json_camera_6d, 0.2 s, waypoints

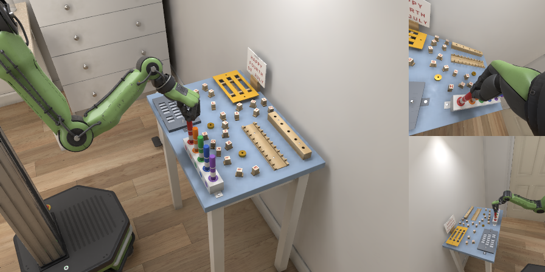R -49 -64 1195, 4 72 69, 99 8 -14, 0, tips 14 40 125, 23 45 124, 6 47 124, -10 41 61. Base. Camera 927, -4 -73 -69
{"arm": {"position": [-0.049, -0.064, 1.195], "rotation": [0.154, -0.688, 0.709, 0.987, 0.077, -0.140], "gripper": 0.000, "thumb": [0.014, 0.040, 0.125], "index": [0.023, 0.045, 0.124], "middle": [0.006, 0.047, 0.124], "ring": [-0.010, 0.041, 0.061]}, "base": [0.000, 0.000, 0.000]}

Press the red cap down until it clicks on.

{"arm": {"position": [-0.050, -0.068, 1.189], "rotation": [0.154, -0.683, 0.714, 0.987, 0.072, -0.143], "gripper": 0.025, "thumb": [0.015, 0.021, 0.125], "index": [0.025, 0.071, 0.127], "middle": [0.007, 0.071, 0.126], "ring": [-0.010, 0.040, 0.065]}, "base": [0.000, 0.000, 0.000]}
